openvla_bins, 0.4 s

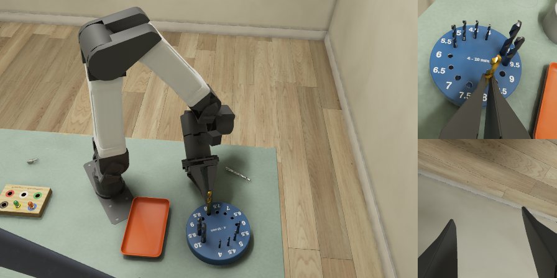R 369 279 562, 1 65 76, -50 -66 56, 75. L -1 126 765, 16 98 -14, -98 13 -16, 7. Camera 716, 2 -68 -73

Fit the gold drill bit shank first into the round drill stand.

128 128 128 128 128 128 255 129 130 129 128 127 128 0
